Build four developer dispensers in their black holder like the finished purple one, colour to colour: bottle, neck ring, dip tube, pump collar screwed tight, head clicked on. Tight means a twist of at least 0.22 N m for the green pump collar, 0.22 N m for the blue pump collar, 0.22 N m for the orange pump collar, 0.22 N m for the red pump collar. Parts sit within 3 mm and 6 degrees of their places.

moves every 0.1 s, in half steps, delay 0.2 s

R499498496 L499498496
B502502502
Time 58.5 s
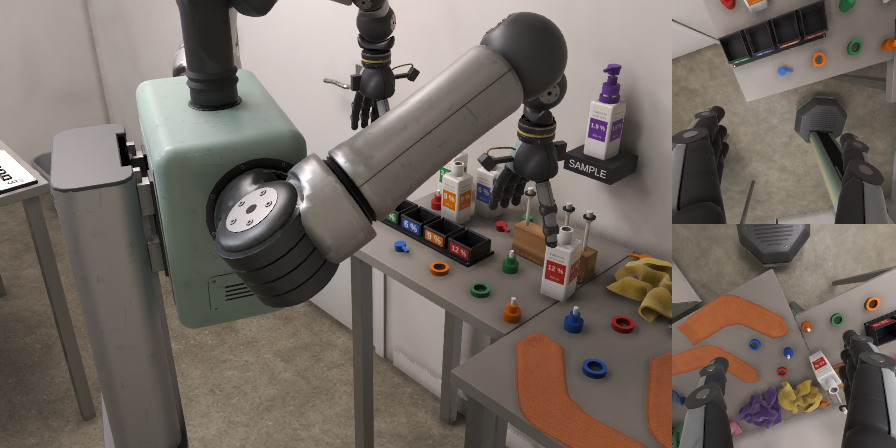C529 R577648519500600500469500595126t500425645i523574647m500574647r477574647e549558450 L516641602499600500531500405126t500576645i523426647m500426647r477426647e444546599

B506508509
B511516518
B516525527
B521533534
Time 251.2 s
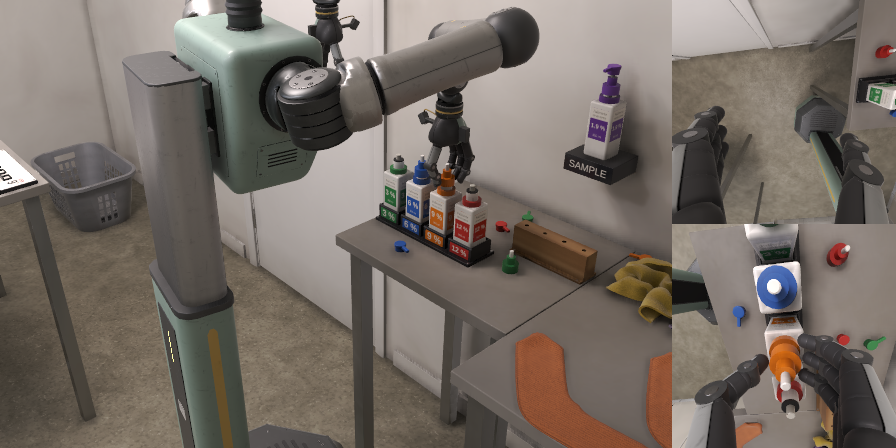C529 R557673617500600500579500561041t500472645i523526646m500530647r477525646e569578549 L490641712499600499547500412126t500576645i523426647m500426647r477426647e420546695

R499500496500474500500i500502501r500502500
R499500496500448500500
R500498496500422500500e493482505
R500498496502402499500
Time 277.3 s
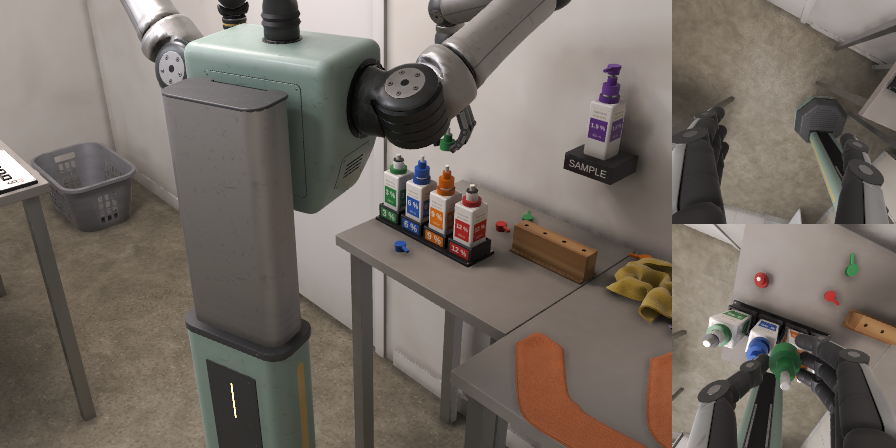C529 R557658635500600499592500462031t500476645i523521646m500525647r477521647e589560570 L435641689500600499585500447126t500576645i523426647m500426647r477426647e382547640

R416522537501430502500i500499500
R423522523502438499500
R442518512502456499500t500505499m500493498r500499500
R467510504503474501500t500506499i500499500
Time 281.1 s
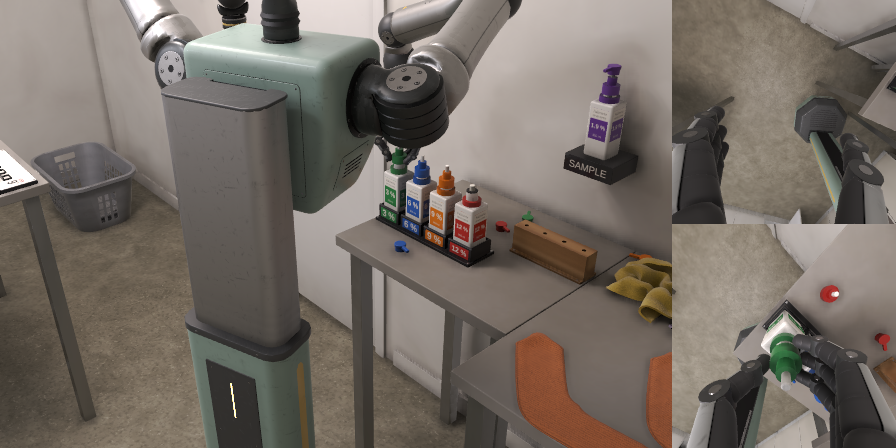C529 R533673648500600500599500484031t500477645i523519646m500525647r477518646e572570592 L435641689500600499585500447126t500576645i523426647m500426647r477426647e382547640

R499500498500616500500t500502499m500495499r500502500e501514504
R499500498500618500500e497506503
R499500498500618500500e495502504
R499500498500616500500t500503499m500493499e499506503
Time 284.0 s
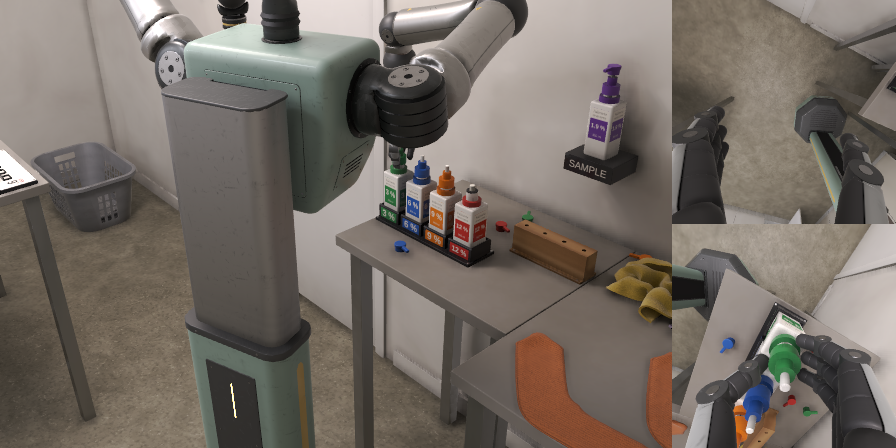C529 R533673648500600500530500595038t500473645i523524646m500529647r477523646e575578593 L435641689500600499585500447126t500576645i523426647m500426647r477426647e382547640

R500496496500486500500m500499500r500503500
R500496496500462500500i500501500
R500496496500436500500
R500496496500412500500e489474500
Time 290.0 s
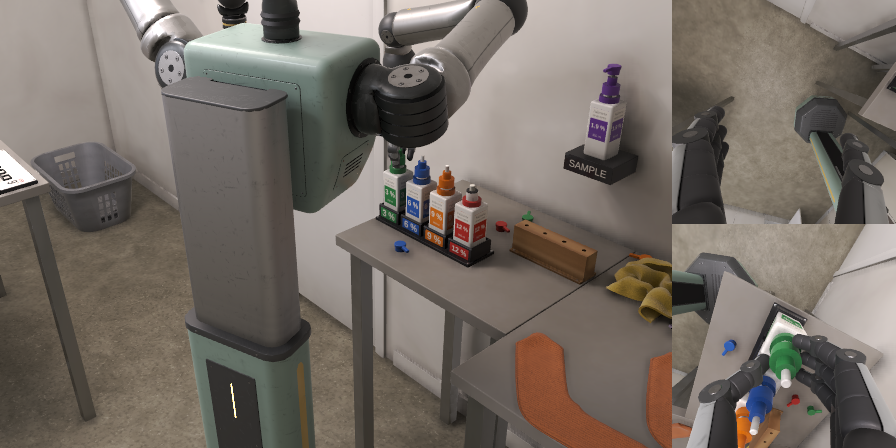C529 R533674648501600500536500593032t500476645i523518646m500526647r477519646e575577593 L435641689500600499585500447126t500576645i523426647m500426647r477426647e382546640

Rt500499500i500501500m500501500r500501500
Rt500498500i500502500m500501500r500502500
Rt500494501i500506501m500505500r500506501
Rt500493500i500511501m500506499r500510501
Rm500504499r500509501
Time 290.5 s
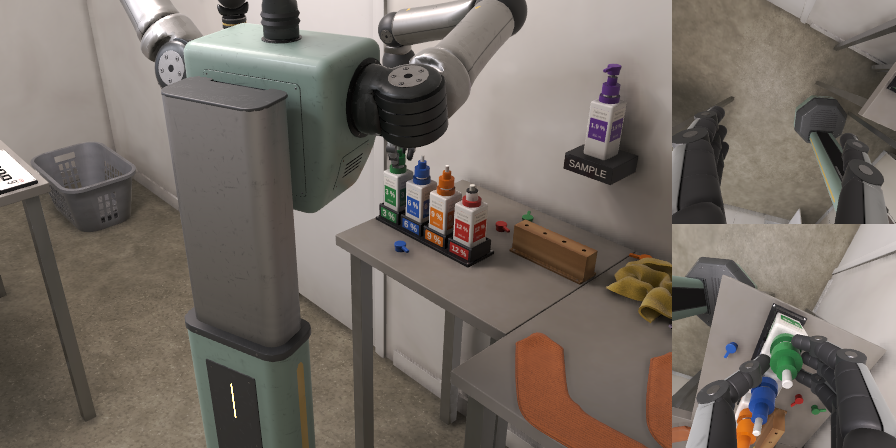C529 R532673648501600500538500592034t500476644i523518645m500528647r477519645e575577593 L435641689500600499585500447126t500576645i523426647m500426647r477426647e382546640

Rt500496500i500507501m500501500
Rm500498500
R500498496501488502500i500502500
R502498495501464502500
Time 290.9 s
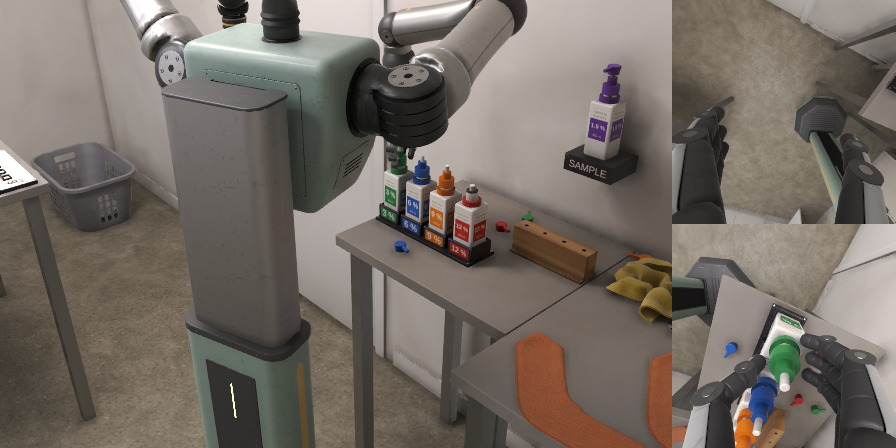C529 R532673648501600500538500592045t500469645i523528646m500532647r477528646e575577593 L435641689500600499585500447126t500576645i523426647m500426647r477426647e382546640

R503500497500434500500
R501500497500410500500r500501500
R501498497502396499500e484474502
R500498496502392499500
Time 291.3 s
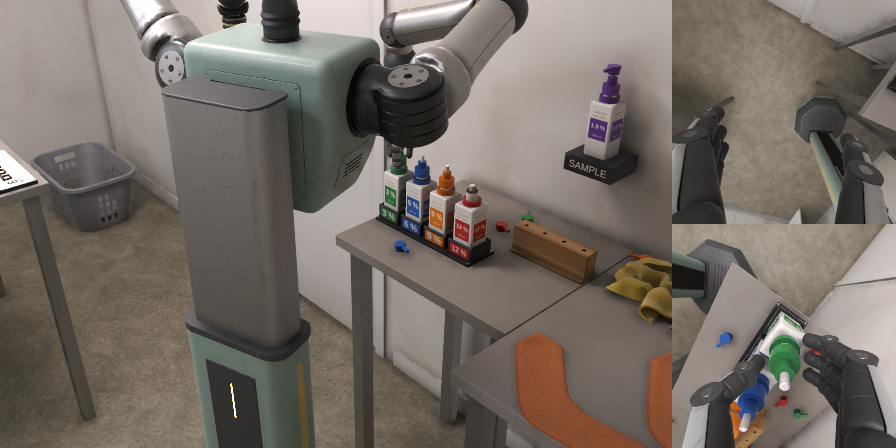C529 R533674648500600500511500599044t500469645i523530646m500531647r477529646e575576593 L435641689500600499585500447126t500576645i523426647m500426647r477426647e382546640

R500498496500392500500e481470501
R501498497500392500500
R504498499500392500500
R501500497500392500500e479474502
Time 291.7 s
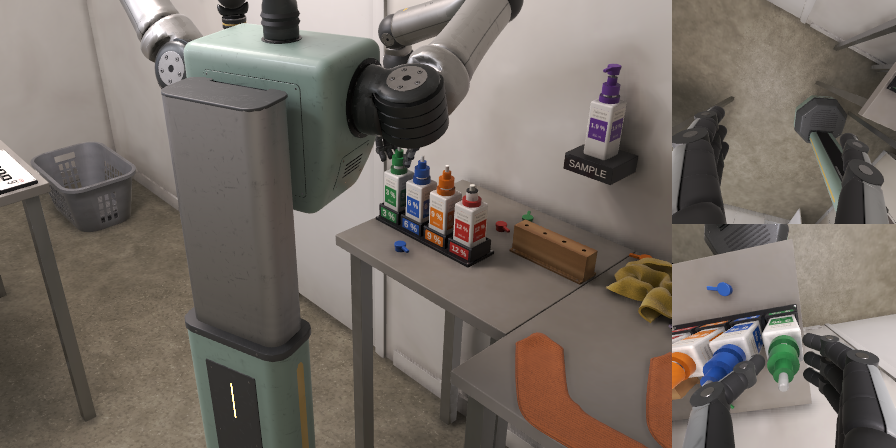C529 R533674648500600500436500577044t500469645i523530646m500531647r477530646e572570592 L434641689500600499585500447126t500576645i523426647m500426647r477426647e382547640

R501498497500390500500
R501498497500390500500
R499498498502392499500e475474501
R501498497502392499500
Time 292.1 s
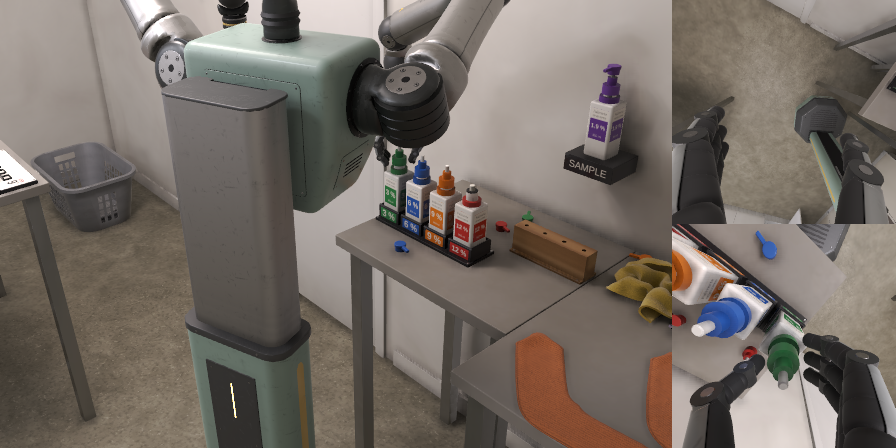C529 R533674648500600500400500505044t500469645i523530646m500531647r477530646e567563592 L435641689500600499585500447126t500576645i523426647m500426647r477426647e382546640

R501498497500390500500e484488502
R501500497500390500500e493500503
R499498498501390502500e496500501
R499498498500390500500e501504502
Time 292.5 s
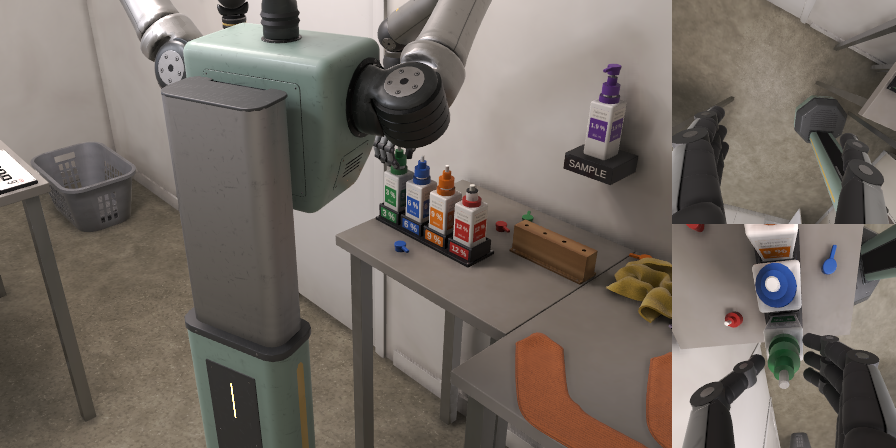C529 R533674648501600500428500431044t500469645i523530646m500531647r477530646e563559592 L434641689500600499585500447126t500576645i523426647m500426647r477426647e382546640

R501498497500392500500e500506504
R499498496500392500500e497502503
R499498496502392499500e496500501
R499498496502388499500e494498502
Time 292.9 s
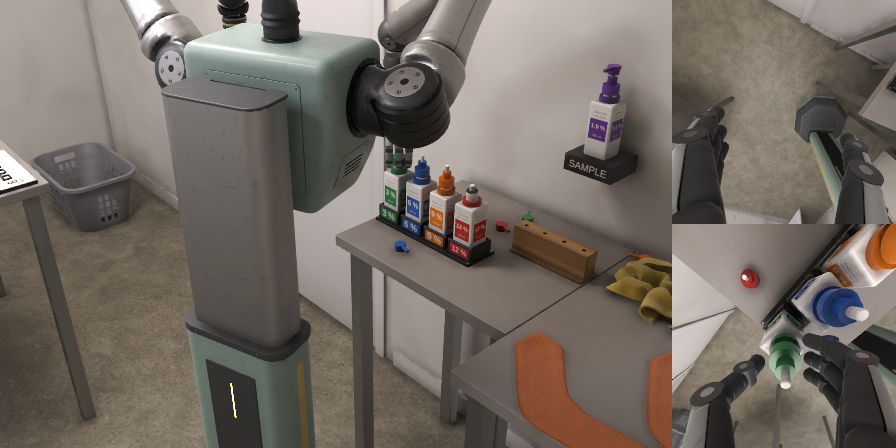C529 R533674649500600500503500400044t500469645i523530646m500531647r477530646e563559592 L435641689500600499585500447126t500576645i523426647m500426647r477426647e382546640

R500498496500388500500e496500501
R500498496500390500500e501506502
R500500496500404500500t500503500i500497500m500496500r500497500
R500500496500424500500t500505500i500495500m500495500r500496500e494498502
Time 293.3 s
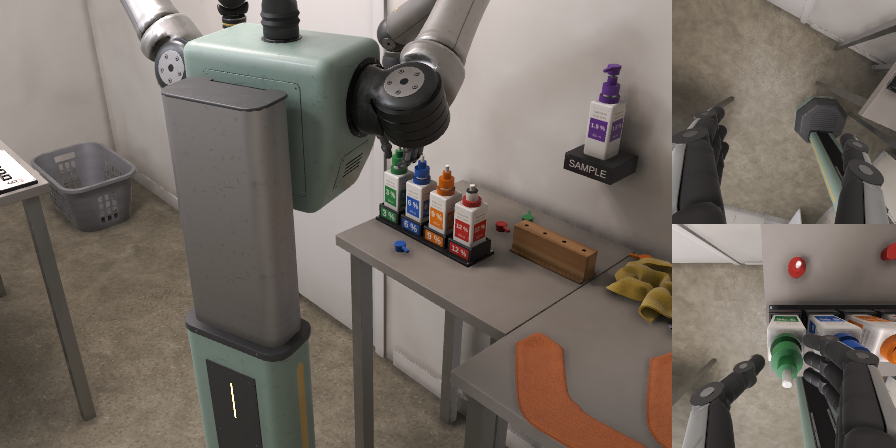C529 R532673648500600500576500435044t500469645i523530646m500531647r477530646e562558592 L434641689500600499585500447126t500576645i523426647m500426647r477426647e382546640

R500498496500450500500m500495500r500496500
R500498496501476502500t500505500i500495500m500495500r500496500
Rt500505500i500496500m500495500r500496500
R501500497r500496500
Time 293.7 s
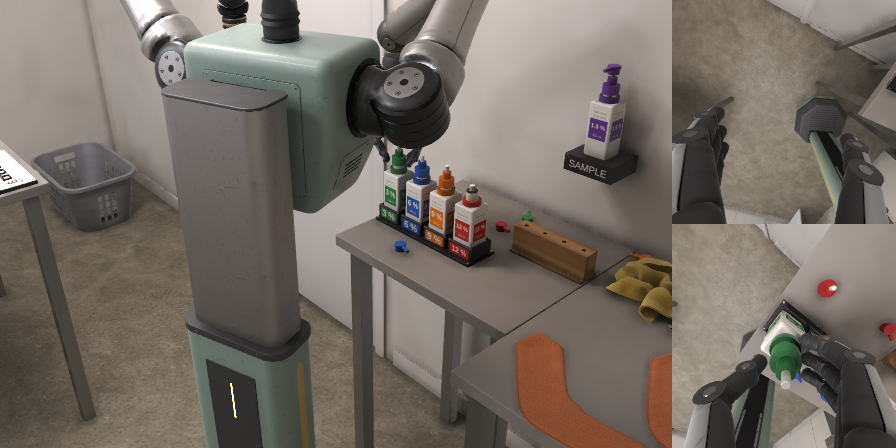C529 R532674648501600500599499487037t500472645i523526646m500527647r477527646e562557592 L435641689500600499585500447126t500576645i523426647m500426647r477426647e382546640

R499500498500516500500t500506499m500497499r500498500e511520506
R499498498500538500500t500512496i500495499m500493498r500496499
R502500499500566500500t500517494i500493498m500489497r500494498
R502500499500590500500t500515494
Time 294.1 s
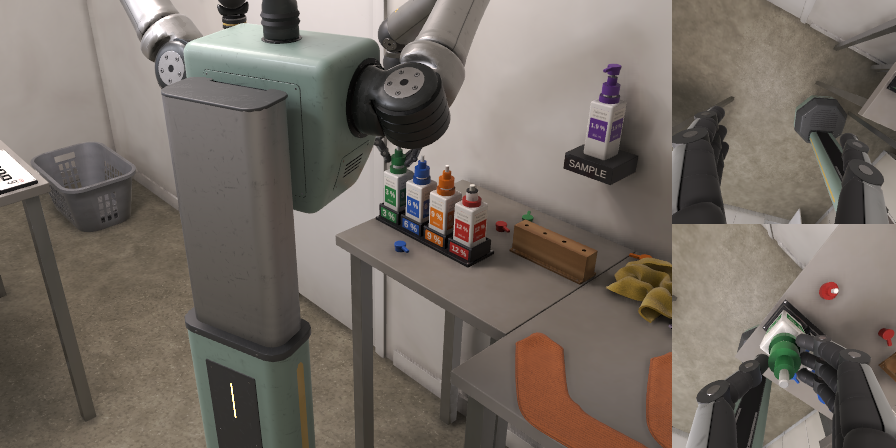C529 R532673648500600500599500486032t500475645i523522646m500525647r477523646e563559592 L435641689500600499585500447126t500576645i523426647m500426647r477426647e382546640

R501498497500604500500t500513496i500494499m500485496r500495499
R501498497500608500500t500510497i500496499m500485497
R501498497500608500500m500487497r500499500
R501498497500610500500t500506498i500499500m500489498r500502501
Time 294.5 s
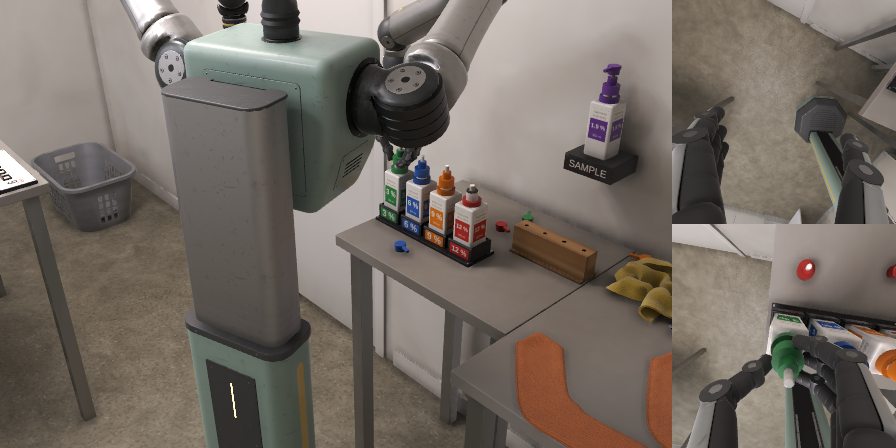C529 R532674648500600500572500430030t500480644i523518645m500527647r477517644e568564592 L435641689500600499585500447126t500576645i523426647m500426647r477426647e382546640

R502498499500610500500t500505499m500490498r500503501
R501498497500610500500t500503499i500501500m500491498r500504501e505516502
R502500495500610500500t500502499i500502500m500492498
R502498495500606500500t500501500r500503501
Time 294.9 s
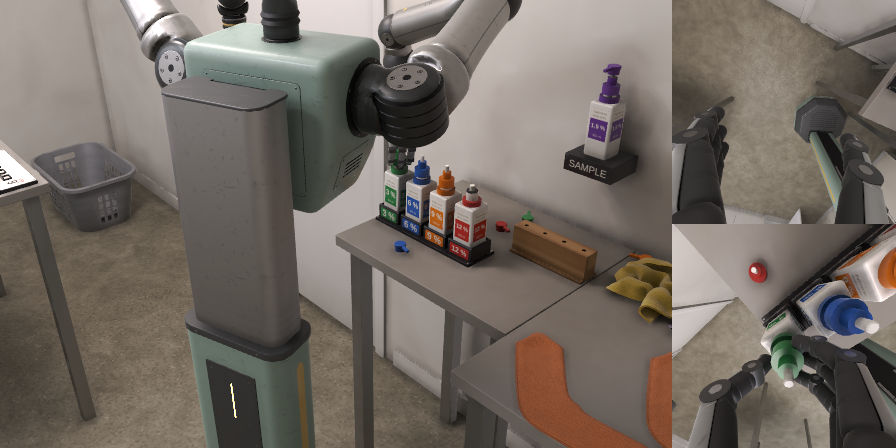C529 R533674649500600500499500400030t500479644i523518646m500527647r477517645e572571593 L435641689500600499585500447126t500576645i523426647m500426647r477426647e382546640

R501498497500610500500t500501500
R501500497500608500500t500504499i500499500m500491498r500501500e501514504
R500500496500608500500t500507498m500490498r500499500e496496501
R500498494500608500500m500491498e498498501
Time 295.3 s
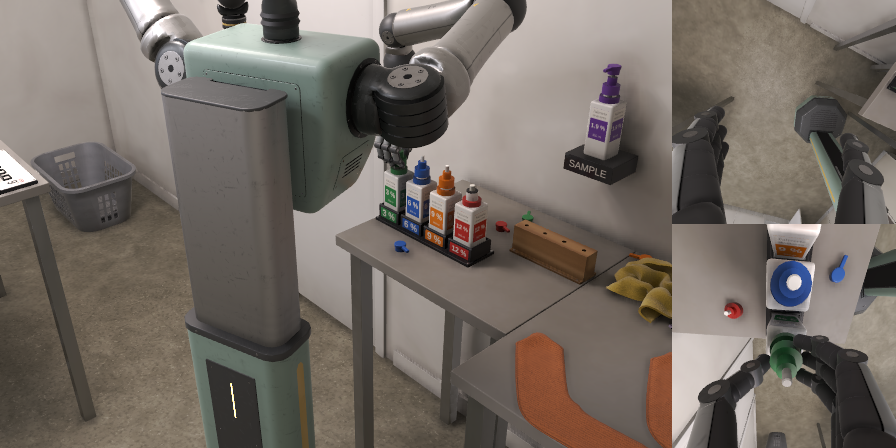C529 R533674648500600500425500433031t500477645i523519646m500526647r477520646e574576593 L435641689500600499585500447126t500576645i523426647m500426647r477426647e382546640

R500500494500608500500i500499500e496498501
R500500496501610502500t500506498m500492498e497504503
R500500496501610502500t500505499m500493498e501506502
R500500496500610500500t500504499i500501500r500501500e499504503
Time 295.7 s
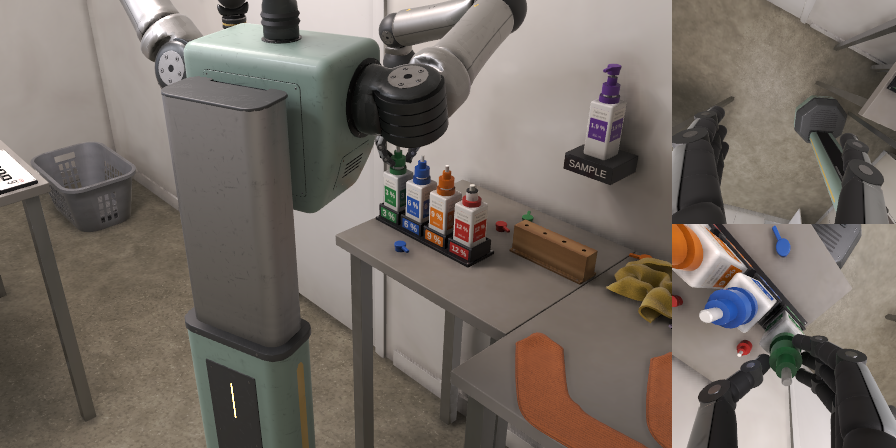C529 R533674648501600500400501509030t500477645i523518646m500525647r477520646e574575593 L434641689500600499585500447126t500576645i523426647m500426647r477426647e382547640

R499500496500608500500e497504503
R499500496501608502500e498500501
R499500496501606502500e498500501
R499500498500608500500t500506499i500499500m500492498r500499500e497504503
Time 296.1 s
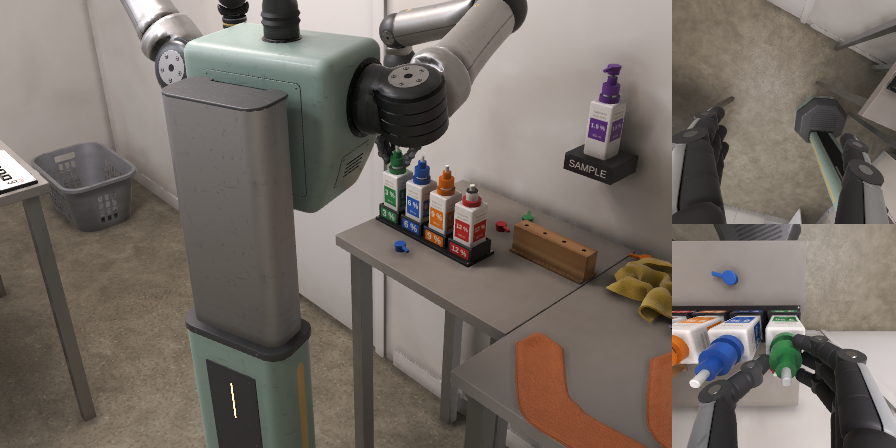C529 R533674648501600500440500580031t500477645i523519646m500525647r477520646e574576593 L435641689500600499585500447126t500576645i523426647m500426647r477426647e382546640

R499500498500596500500t500507498
R499500498500578500500m500491498e501516504
R501500497500552500500t500503499m500496499
R499498498500526500500t500499500i500501500m500499500r500501500
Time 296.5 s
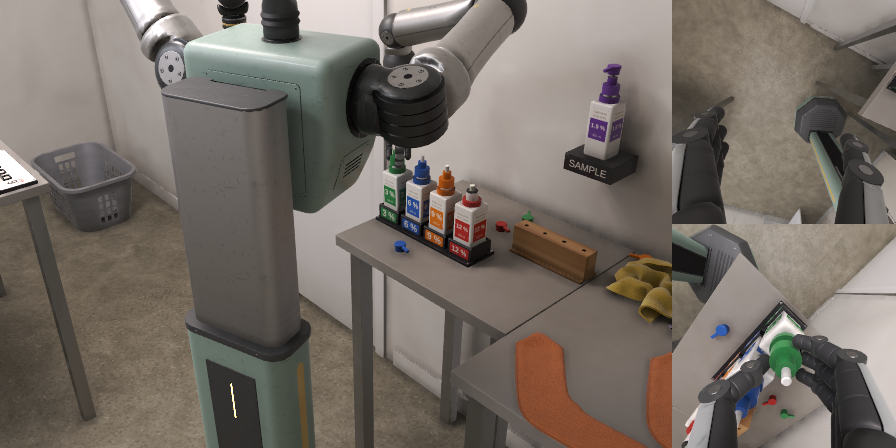C529 R533674648500600500513500599030t500477645i523518646m500525647r477520646e575577593 L435641689500600499585500447126t500576645i523426647m500426647r477426647e382546640

R500498496500510500500m500501500
Rt500499500i500502500r500502500
Rt500499500i500502500m500501500r500502500
Rt500498500i500503500m500501500r500503500
